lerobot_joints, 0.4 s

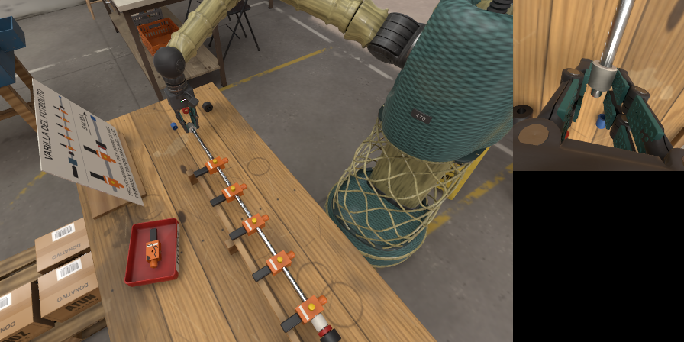R joints 135 66 37 96 106 78 -59, 711 -556 91, 0 1 -100, 98 -19 0, 26. Torso joints 565. Base. Camera 983 158 734, -38 -48 -79, -75 66 -4
{"j1.pos": 134.6, "j2.pos": 65.8, "j3.pos": 36.9, "j4.pos": 96.0, "j5.pos": 106.1, "j6.pos": 77.5, "j7.pos": -59.0, "grip.pos": 24, "t1.pos": 565.0, "forward.pos": 0.0, "left.pos": 0.0, "turn_left.pos": 0.0}

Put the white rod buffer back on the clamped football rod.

{"j1.pos": 132.3, "j2.pos": 60.4, "j3.pos": 38.5, "j4.pos": 99.2, "j5.pos": 108.1, "j6.pos": 74.5, "j7.pos": -52.2, "grip.pos": 1, "t1.pos": 564.9, "forward.pos": 0.0, "left.pos": 0.0, "turn_left.pos": 0.0}
